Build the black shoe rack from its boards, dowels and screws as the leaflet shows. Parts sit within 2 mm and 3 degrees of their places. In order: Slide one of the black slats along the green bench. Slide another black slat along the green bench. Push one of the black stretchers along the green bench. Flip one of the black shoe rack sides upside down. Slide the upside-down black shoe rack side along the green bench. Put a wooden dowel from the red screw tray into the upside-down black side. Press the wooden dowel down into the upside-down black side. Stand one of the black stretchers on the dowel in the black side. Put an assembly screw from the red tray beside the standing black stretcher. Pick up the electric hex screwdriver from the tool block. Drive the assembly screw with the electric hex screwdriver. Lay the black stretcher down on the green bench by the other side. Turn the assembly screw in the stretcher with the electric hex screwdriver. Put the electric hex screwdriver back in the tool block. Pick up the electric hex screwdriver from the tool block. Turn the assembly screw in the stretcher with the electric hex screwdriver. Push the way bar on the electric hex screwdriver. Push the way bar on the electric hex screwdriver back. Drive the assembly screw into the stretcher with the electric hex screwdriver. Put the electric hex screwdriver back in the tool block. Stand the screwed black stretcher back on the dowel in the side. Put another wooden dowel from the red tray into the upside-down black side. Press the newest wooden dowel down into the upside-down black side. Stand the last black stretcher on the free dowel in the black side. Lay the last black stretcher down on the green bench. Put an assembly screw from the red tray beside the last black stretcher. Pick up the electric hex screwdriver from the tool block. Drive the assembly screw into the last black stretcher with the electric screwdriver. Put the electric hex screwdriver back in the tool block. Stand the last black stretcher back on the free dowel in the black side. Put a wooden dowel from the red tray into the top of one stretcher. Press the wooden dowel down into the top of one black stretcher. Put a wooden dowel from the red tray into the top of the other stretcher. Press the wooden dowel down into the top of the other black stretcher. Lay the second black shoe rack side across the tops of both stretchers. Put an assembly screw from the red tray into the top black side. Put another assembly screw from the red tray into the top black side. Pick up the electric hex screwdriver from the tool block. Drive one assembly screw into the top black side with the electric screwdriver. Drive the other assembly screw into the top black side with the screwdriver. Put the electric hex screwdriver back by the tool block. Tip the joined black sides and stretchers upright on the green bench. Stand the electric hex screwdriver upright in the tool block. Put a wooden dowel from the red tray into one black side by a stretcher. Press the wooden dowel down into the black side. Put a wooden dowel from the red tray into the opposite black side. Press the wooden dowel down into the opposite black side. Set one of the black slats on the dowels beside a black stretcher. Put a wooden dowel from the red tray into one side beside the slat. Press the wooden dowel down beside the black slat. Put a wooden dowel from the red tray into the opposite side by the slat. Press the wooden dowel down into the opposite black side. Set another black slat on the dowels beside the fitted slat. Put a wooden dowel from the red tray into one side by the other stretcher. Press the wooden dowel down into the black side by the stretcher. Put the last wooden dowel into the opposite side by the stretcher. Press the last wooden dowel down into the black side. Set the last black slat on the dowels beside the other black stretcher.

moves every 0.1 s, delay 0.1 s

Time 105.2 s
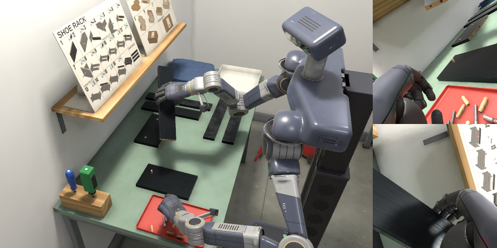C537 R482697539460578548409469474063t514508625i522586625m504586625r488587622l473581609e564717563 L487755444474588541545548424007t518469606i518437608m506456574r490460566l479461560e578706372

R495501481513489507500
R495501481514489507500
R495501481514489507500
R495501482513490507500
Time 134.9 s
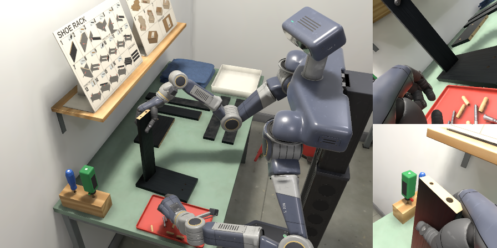C537 R463703501491588453401486492000t537545619i521564626m505555625r488548619l472555609e552713533 L487755444474588541545548424007t518469606i518437608m506456574r490460566l479461560e578706372

Rt495514494i499488497m500496498r500499500
Rt500499500i501501500m500501500r500499500
Rt501497500i504503500m501502500r500501500l500502500
Rt500497500i502504500m501504500r500504500l500504500
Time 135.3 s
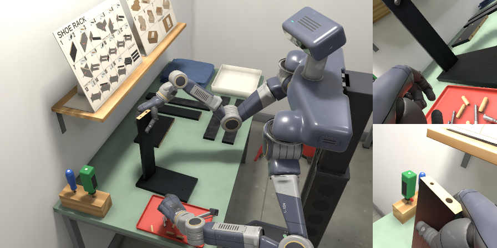C537 R463703501491588454401486493001t538543619i519565626m504555625r488548619l472556609e552713533 L487755444474588541545548424007t518469606i518437608m506456574r490460566l479461560e578706372

R501500500t499497500i501504500m500505500r500505500l500505500
Rt491486504i501510500m500513501r500515501l500511500
Rt488476505i501511500m500516501r499520502l500517500
Rt480475504i500506499r500516502
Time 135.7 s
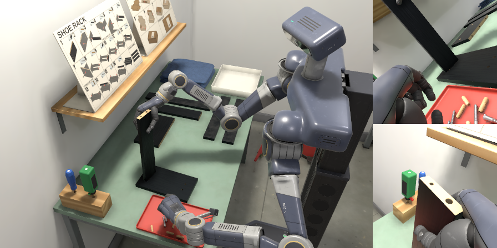C537 R463703501492588453401487493019t534534621i521573626m505565625r488558620l472564609e551713533 L487755444474588541545548424007t518469606i518437608m506456574r490460566l479461560e578706372

Rt485488502i500499500m500506500r499512501l501509500
Rt490498501i500497500
Rt496503500
hold
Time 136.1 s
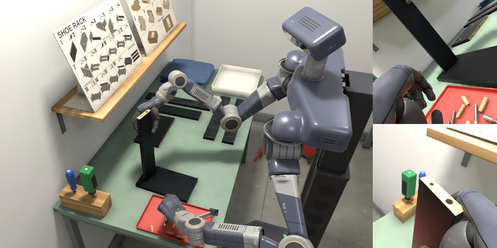C537 R463703501492588453401487493041t516518624i521575626m505574625r487574621l473577609e551712533 L487755444474588541545548424007t518469606i518437608m506456574r490460566l479461560e578706372

Rt499501500
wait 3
R502497500500500499500
R501493500500501498500
R501489499501505497500
R501487497501510496500
